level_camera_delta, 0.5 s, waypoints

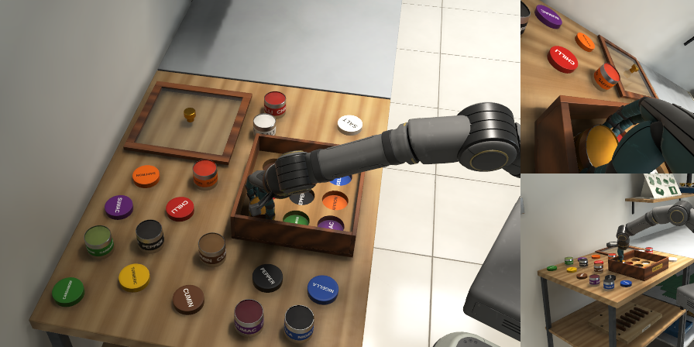R -4 1017 899, 1 100 1, -47 0 88, 47, tips 13 9 104, 18 68 105, 3 68 105. Base. Camera 1887, 0 72 70, 100 1 0

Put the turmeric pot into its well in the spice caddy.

R500479499499499501514t500490500i500510500m500510500
